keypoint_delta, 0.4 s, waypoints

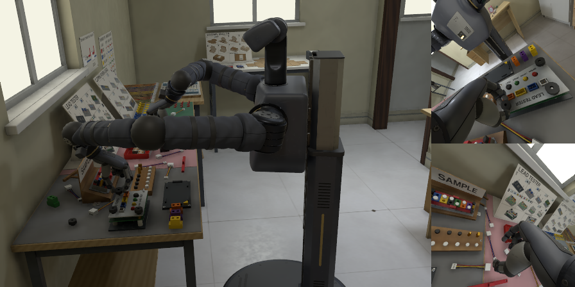R -234 496 1487, 0 100 0, -91 0 41, 29, tips 15 16 124, 15 78 126, 6 43 74, -10 40 66, -22 39 60. L -333 587 1197, 0 100 1, -97 0 -25, 16, tips 13 -32 124, 23 -64 125, 6 -61 124, -10 -43 56, -22 -41 51. Base. Camera 659, -1 35 94, 100 4 0

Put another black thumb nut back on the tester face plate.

R501500499495499503503499499t500500500i500500500m500499499r500500500l500500500 L500500500520501519484501476t503489496i499505499m500503499r500500500l500500500 B500500500
